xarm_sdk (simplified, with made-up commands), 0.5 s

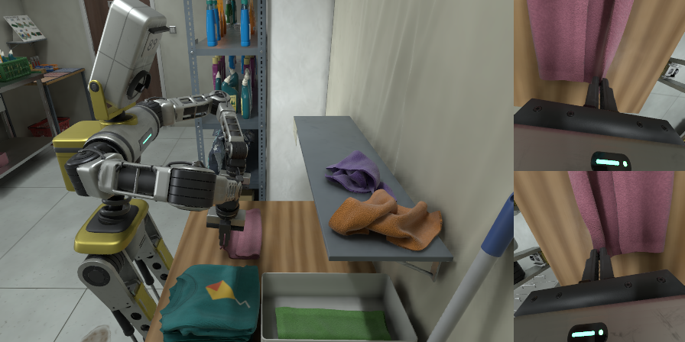R 331 -75 883, -13 13 -98, 99 0 -13, 5. L 334 148 884, -14 -10 -99, -99 0 14, 5. Base. Camera 462 -931 1559, -3 89 -45, 100 3 -1
right.set_servo_cartesian([331.4, -74.5, 882.7, -172.4, -7.2, 89.1])
right.set_gripper_position(36)
left.set_servo_cartesian([334.4, 148.3, 883.5, 172.1, -5.7, -89.1])
left.set_gripper_position(38)
base.move(0.0, 0.0, 0.0)

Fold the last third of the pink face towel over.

right.set_servo_cartesian([365.7, -74.9, 894.4, -165.3, -6.6, 88.7])
right.set_gripper_position(52)
left.set_servo_cartesian([364.8, 147.9, 894.5, 165.0, -5.2, -88.4])
left.set_gripper_position(48)
